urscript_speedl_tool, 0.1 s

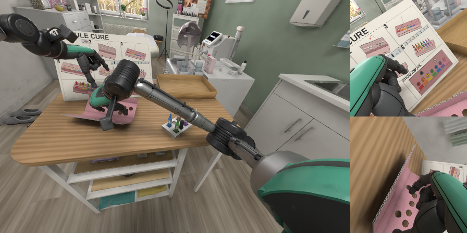R -190 300 351, 6 87 49, -100 1 10, 47, tips 16 4 123, 15 89 124, 6 43 74, -10 40 66, -22 39 60. L -265 220 464, 26 94 23, -10 27 -96, 62, tips 15 5 124, 15 -99 126, 6 -44 74, -10 -40 66, -21 -39 60. Base. Head -30 28. Camera 1199, 8 65 76, 99 -12 0

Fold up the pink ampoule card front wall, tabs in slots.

speedl(in_tool([0.026, 0.008, -0.007, -0.02, -0.26, 0.01]), a=5) # right
rq_move(129) # right
set_thumb([0.000, 0.000, 0.000]) # right
set_index([0.000, 0.000, 0.000]) # right
set_middle([0.000, 0.000, 0.000]) # right
set_ring([0.000, 0.000, 0.000]) # right
set_little([0.000, 0.000, 0.000]) # right
speedl(in_tool([-0.008, -0.025, 0.060, -0.08, 0.01, -0.03]), a=5) # left
rq_move(92) # left
set_thumb([0.000, 0.000, 0.000]) # left
set_index([0.000, 0.000, 0.000]) # left
set_middle([0.000, 0.000, 0.000]) # left
set_ring([0.000, 0.000, 0.000]) # left
set_little([0.000, 0.000, 0.000]) # left
set_base([0.000, 0.000, 0.00])
set_head([0.00, 0.00])
